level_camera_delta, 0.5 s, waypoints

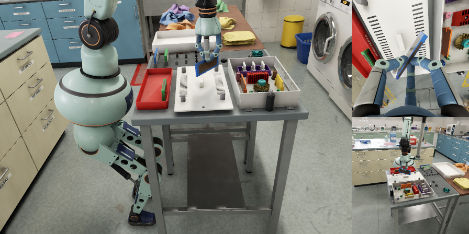R 91 381 979, 0 100 0, 72 0 -69, 2, tips 0 -14 146, 7 4 144, -4 4 145. Base. Camera 513, -4 54 84, 100 7 0

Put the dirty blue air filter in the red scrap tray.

R372506585500434501506t501520489i482489487m516483485 B500500500
